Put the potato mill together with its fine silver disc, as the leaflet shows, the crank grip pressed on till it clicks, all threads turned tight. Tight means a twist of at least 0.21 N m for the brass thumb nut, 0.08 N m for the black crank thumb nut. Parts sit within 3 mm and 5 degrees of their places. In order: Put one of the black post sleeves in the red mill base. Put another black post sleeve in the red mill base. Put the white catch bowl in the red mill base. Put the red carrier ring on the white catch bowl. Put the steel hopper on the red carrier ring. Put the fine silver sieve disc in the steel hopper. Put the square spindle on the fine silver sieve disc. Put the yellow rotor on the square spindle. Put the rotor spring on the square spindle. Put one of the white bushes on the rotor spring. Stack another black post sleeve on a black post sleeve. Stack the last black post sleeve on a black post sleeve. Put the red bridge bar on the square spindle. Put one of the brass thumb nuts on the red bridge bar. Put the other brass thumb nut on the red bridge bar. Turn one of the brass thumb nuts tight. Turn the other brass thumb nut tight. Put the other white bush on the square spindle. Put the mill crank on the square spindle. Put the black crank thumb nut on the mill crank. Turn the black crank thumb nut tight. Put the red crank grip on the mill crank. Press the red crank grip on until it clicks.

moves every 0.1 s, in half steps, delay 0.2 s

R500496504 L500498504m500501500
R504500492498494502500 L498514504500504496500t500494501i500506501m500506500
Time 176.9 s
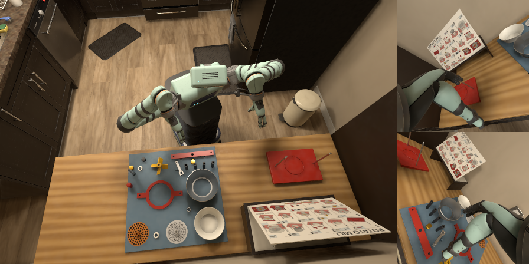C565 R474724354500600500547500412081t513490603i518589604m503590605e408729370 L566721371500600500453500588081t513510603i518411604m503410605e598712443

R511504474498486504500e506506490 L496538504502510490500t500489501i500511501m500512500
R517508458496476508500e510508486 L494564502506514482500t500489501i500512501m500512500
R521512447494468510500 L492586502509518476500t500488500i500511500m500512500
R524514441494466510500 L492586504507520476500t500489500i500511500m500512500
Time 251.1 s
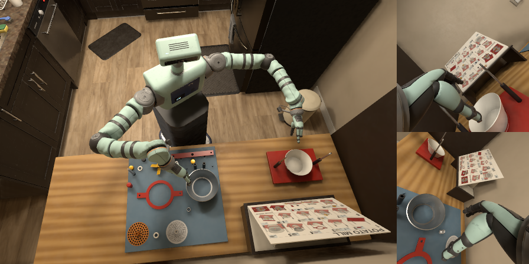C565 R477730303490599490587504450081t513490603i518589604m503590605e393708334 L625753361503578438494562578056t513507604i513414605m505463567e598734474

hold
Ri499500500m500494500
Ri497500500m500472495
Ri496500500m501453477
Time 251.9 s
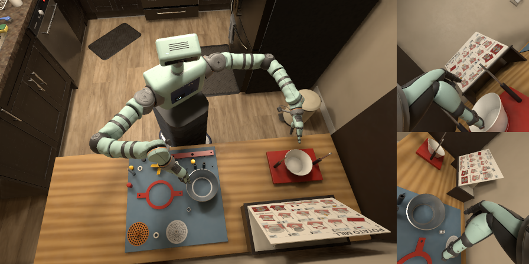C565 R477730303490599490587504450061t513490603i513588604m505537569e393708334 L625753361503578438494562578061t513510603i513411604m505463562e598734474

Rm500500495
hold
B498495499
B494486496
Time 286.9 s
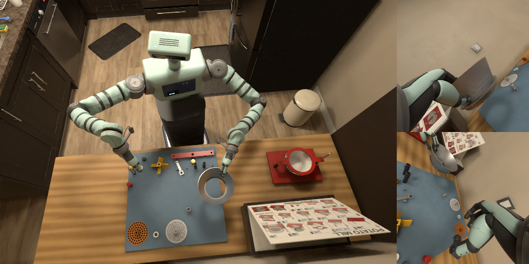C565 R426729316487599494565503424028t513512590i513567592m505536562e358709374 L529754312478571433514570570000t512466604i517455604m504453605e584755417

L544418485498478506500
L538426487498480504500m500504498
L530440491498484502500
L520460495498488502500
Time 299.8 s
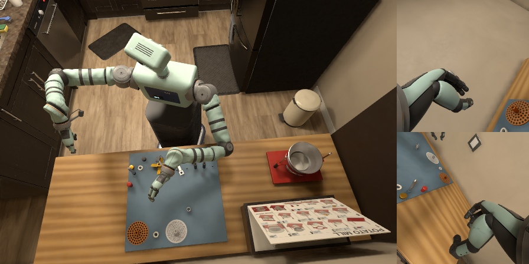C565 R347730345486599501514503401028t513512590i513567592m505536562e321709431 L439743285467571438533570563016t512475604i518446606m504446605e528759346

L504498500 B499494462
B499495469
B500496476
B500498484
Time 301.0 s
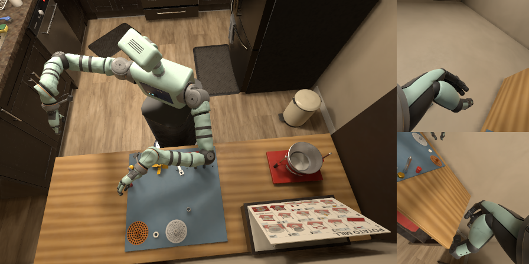C565 R330730364486599503499503400028t513512590i513567592m505536562e317709453 L414745289459573445543569558017t512476604i518446606m504446605e510758338

L569542450522498485500
L575546444524496483500
L575548444524496483500
L575548446524496483500
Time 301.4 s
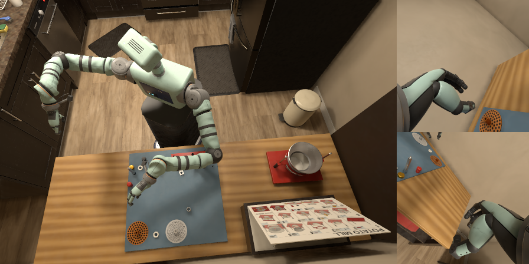C565 R330729364486599503499503400028t513512590i513567592m505536562e317709453 L428755278468584457549554569032t512483604i518438606m504438605e520753338

L573546446524496483500
L573546444524498483500
L575548444524498483500
L573548444524496483500
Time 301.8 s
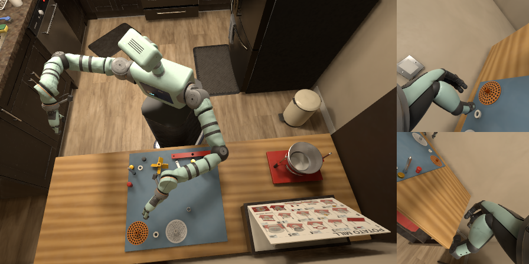C565 R330729364486599503499503400028t513512590i513567592m505536562e317709453 L445767266481594473553533578033t512483604i518438606m504438605e525747338

L573548446524496483500
L571546446522496483500
L567546450522496483500
L549542465516498488500
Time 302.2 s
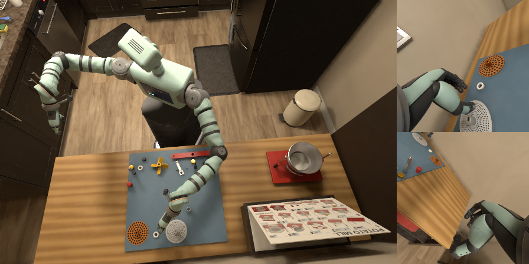C565 R330729364486599503499503400028t513512590i513567592m505536562e317709453 L461778254494599492554511584033t512483604i518438606m504438605e521745336

L529534481508498492500
L512518494
L504502502
hold
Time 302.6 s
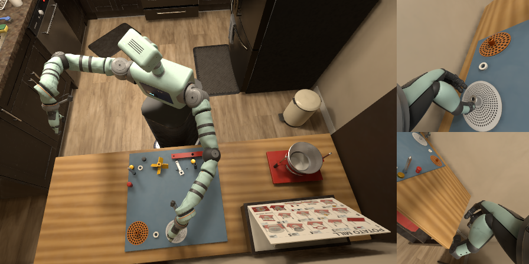C565 R330729364486599503499503400028t513512590i513567592m505536562e317709453 L469786248500600500553500585033t512483604i518438606m504438605e514745334

hold
hold
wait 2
L498496502
hold
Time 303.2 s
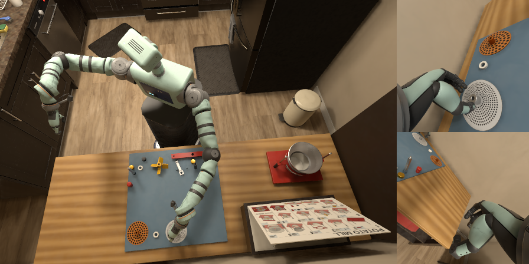C565 R330729364486599503499503400028t513512590i513567592m505536562e317709453 L469786249500600500553500585033t512483604i518438606m504438605e514745334

hold
hold
L502514502
L504530504
L504532504
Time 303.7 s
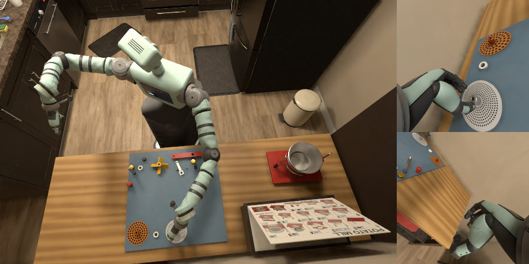C565 R330729364486599503499503400028t513512590i513567592m505536562e317709453 L469786248500600500553500585033t512483604i518438606m504438605e513746334

L502526502
L502514502
hold
L500498504
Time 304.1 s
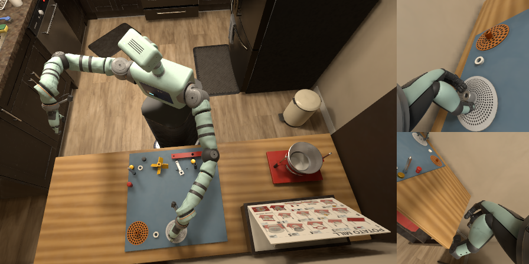C565 R330729364486599503499503400028t513512590i513567592m505536562e317709453 L469794248500600500553500585033t512483604i518438606m504438605e513748335

hold
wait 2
Lt500495500i500506500m500505500
hold
Li500507499m500505500
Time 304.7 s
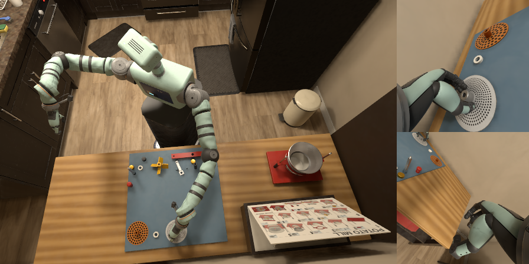C565 R330729364486599503499503400028t513512590i513567592m505536562e317709453 L469794248500600500553500585028t512481604i518441606m504440605e513748335

Lt500496501i500507500m500505500
Lt500497500i500506500m500505500
Lt500496500i500505500m500505500
Lt500495500i500505500m500505500
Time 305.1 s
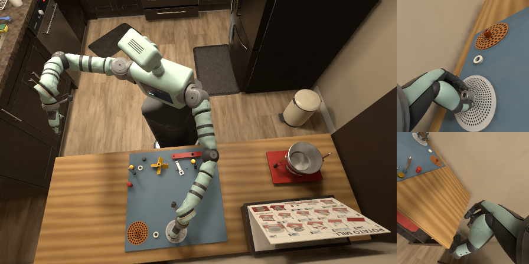C565 R330729364486599503499503400028t513512590i513567592m505536562e317709453 L469794248500600500553500585018t512477605i518447606m504446605e513748335

Lt501500500i500501500m500505500
Lt500501500m500505500
Lt501495498i500505498m500501499
Lt501489497i499507497
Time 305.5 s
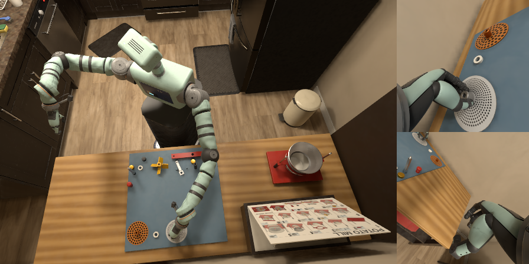C565 R330729364486599503499503400028t513512590i513567592m505536562e317709453 L469794248500600500553500585015t512478605i518449606m504451606e513748335

Lt501490498i500506499
L502484504i499505499m500502499
L502466504t501491498i500506498
L496440506500504500500
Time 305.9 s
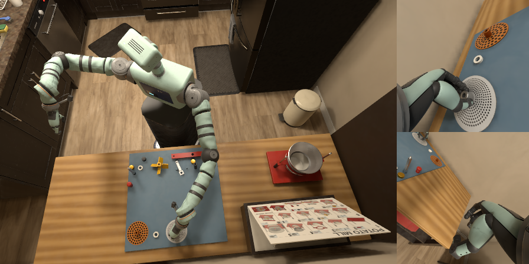C565 R330729364486599503499503400028t513512590i513567592m505536562e317709453 L469792249500600500553500585013t513475605i518450606m504449605e513748335

L486414514500510500500t500491498i499507498
L477400519500514500500t500490498i499507498m500503499
L475396521500514500500t501489497i499508497m500504498
L475394521500516500500
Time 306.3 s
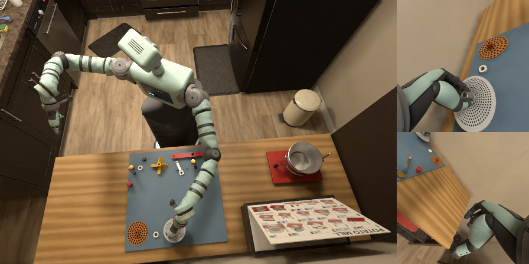C565 R330729364486599503499503400028t513512590i513567592m505536562e317709453 L466777251500600500558500581013t512475605i518450606m503449605e515742333

L475396521502516500500
L475396521502516500500t501488497e476446491
L475396521500516500500e472444491
L475396521500516500500e464446493
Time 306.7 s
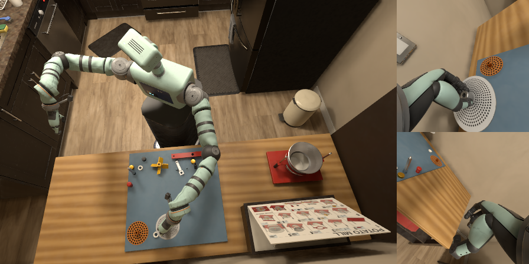C565 R330729364486599503499503400028t513512590i513567592m505536562e317709453 L460752255500600500569500573012t512475605i518451605m503450605e512731332

L473398521500516500500e458446497
L477408519500514500500e458448499
L482426516500510500500e462454501
L490450512500506500500
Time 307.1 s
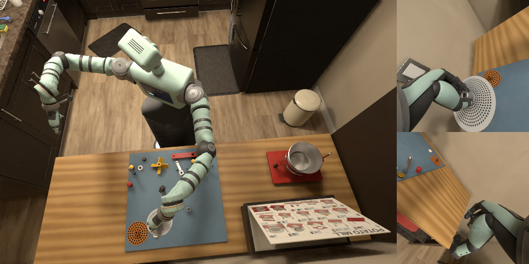C565 R330729364486599503499503400028t513512590i513567592m505536562e317709453 L454731259500600500576500565012t512475605i518451605m503450605e505719331

hold
L502494504
hold
hold
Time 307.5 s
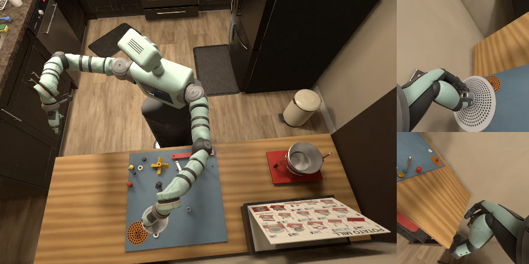C565 R330729364486599503499503400028t513512590i513567592m505536562e317709453 L453727260500600500578500563012t512475605i518451605m503450605e502715331

hold
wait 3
B499502503
B496507511
B492513523
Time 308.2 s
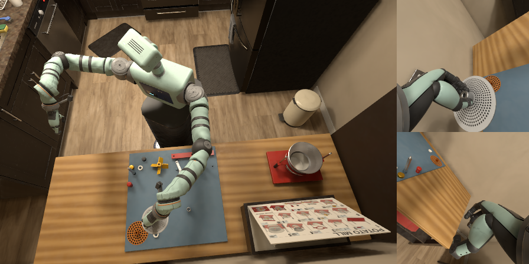C565 R331730364486599503499503400028t513512590i513567592m505536562e317709453 L454727260500600500577499563012t512475605i518451605m503450605e503715331

B487520535
L516498504 B482527546
B479532555
B476536563
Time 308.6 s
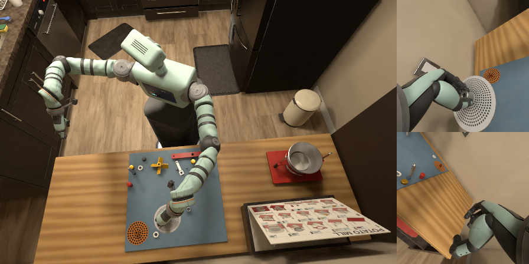C565 R345730355486599502508503400028t513512590i513567592m505536562e327708441 L476727262501600500572499569012t512475605i518451605m503450605e525716339

B473539569
B471541573
B470543576
B471543576
